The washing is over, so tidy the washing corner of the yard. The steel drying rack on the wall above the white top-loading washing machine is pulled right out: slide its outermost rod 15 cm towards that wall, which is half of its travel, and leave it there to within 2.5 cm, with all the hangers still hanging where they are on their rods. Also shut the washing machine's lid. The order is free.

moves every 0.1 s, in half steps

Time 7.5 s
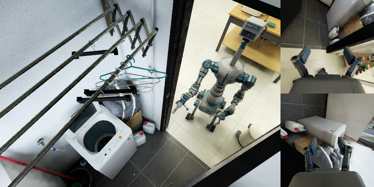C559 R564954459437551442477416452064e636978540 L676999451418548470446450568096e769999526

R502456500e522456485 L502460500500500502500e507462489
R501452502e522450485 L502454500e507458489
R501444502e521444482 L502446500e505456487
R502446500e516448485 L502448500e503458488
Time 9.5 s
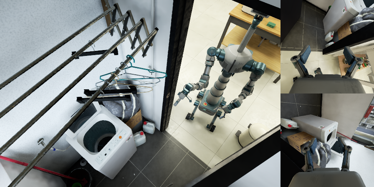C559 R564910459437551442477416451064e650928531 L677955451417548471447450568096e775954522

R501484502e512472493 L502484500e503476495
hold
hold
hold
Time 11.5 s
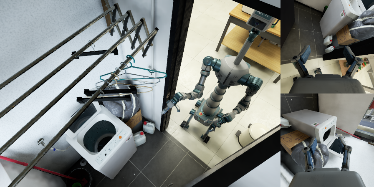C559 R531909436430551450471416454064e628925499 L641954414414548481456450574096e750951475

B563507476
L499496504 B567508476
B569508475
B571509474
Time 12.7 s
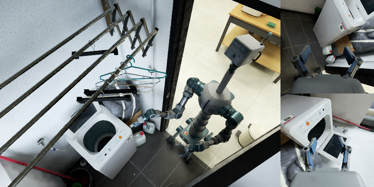C559 R458909405420551468461416463064e568925443 L561954358413549502474450583096e681951392

B569508474
B568508475
B565508476
B563508477
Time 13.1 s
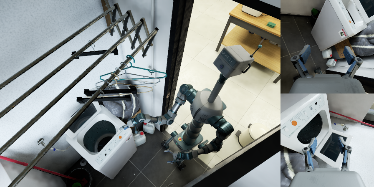C559 R437909399418551473459416465064e547925428 L536954345413549508479450584096e655951369

B559507478
B556507480
B552506481
B548506482
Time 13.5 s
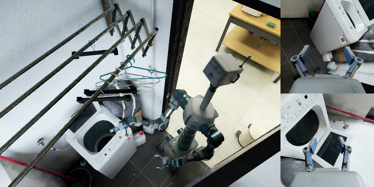C559 R414909395417551479456416468064e528925417 L509954334414549514485450585096e632951351

B544505484
B539505486
B534505487
B529504489
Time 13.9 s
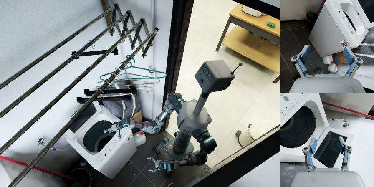C559 R400909393416551483455416470064e514925410 L493954329414549517489450586096e615951339

B524503491
B519503493
B513502495
B508501497
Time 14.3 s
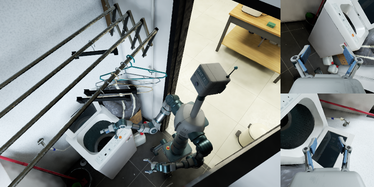C559 R394909392416551484454416471064e507925407 L485954326415549519491450586096e607951334

hold
hold
R501494506498500500500
R489484526493504496500e473494524
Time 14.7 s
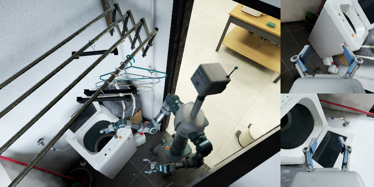C559 R394908393416551484454416471064e506924407 L485954326415549519491450586096e606951333

R476474550488508491500e452484536
R466466570482512487500e443468531
R464458582481514485500
R464450588479516485500
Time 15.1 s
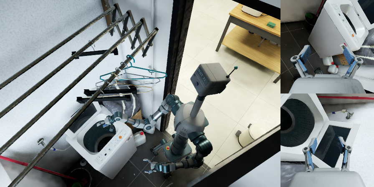C559 R386901408420557485444418488064e495919413 L485954326415549519491450586096e606951333

R463448592479518485500
R465446594481522485500
R468446595481524485500
R470446596483526486500
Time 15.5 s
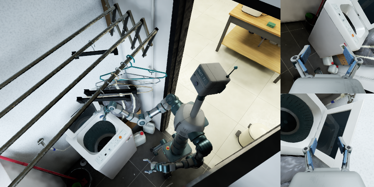C559 R378890428425564488434425510064e482905419 L485954326415549519491450586096e606951333

R472446598485528486500
R475450595487532486500
R480454590488536489500
R484462583490538489500
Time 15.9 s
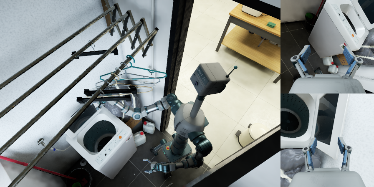C559 R372882446429570496432433530064e473889428 L485954327415549519491450586096e606951333

R484470574492536492500
R474490566491532494500
R461514556493526496500
R452534538494514499500
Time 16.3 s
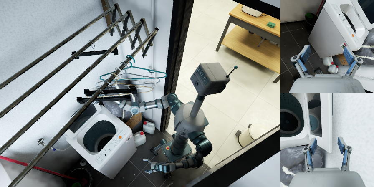C559 R364881462435575508438440551064e469878437 L485954327415549519491450586096e606951333

R450548519
R460552503
R475550492504500501500
R501538478510506494500
